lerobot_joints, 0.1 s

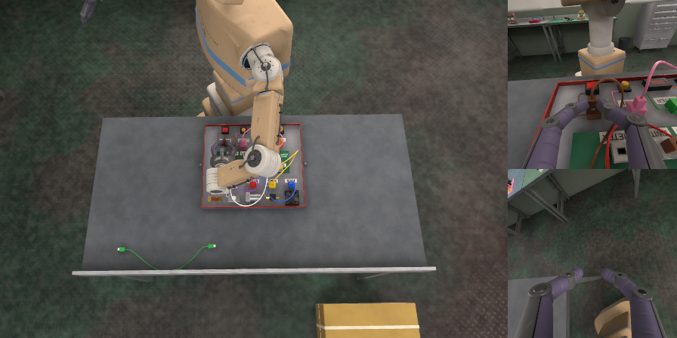R joints 136 58 -113 121 -73 -4 -77, 465 -350 284, 59 2 -80, -53 -74 -41, 27, tips 0 -22 146, 0 22 146. L joints 80 60 -118 88 -57 59 84, 222 280 52, -46 -77 -44, -86 52 -2, 8, tips 0 13 147, 0 -12 146. Torso joints 481. Base. Camera 417 872 1437, -17 -30 -94, -87 50 0
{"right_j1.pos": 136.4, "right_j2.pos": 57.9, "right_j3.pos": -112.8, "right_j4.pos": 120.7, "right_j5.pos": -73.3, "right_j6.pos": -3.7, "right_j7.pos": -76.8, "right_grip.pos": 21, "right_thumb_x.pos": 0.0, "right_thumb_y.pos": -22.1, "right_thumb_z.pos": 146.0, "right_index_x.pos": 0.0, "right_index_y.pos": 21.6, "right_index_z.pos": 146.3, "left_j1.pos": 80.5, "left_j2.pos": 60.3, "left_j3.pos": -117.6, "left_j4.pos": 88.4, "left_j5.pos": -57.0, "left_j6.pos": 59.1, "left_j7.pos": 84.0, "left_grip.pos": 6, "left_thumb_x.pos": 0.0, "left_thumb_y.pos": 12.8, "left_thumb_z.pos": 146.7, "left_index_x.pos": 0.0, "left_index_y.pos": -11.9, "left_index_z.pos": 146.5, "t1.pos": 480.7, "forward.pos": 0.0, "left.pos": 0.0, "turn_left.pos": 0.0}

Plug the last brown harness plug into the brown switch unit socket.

{"right_j1.pos": 136.3, "right_j2.pos": 57.9, "right_j3.pos": -112.8, "right_j4.pos": 120.6, "right_j5.pos": -73.3, "right_j6.pos": -3.7, "right_j7.pos": -76.8, "right_grip.pos": 22, "right_thumb_x.pos": 0.0, "right_thumb_y.pos": -22.0, "right_thumb_z.pos": 146.1, "right_index_x.pos": 0.0, "right_index_y.pos": 21.7, "right_index_z.pos": 146.2, "left_j1.pos": 79.5, "left_j2.pos": 60.0, "left_j3.pos": -117.5, "left_j4.pos": 88.0, "left_j5.pos": -56.3, "left_j6.pos": 58.8, "left_j7.pos": 84.0, "left_grip.pos": 0, "left_thumb_x.pos": 0.0, "left_thumb_y.pos": -1.2, "left_thumb_z.pos": 141.1, "left_index_x.pos": 0.0, "left_index_y.pos": 7.2, "left_index_z.pos": 137.3, "t1.pos": 480.7, "forward.pos": 0.1, "left.pos": -0.1, "turn_left.pos": 0.0}
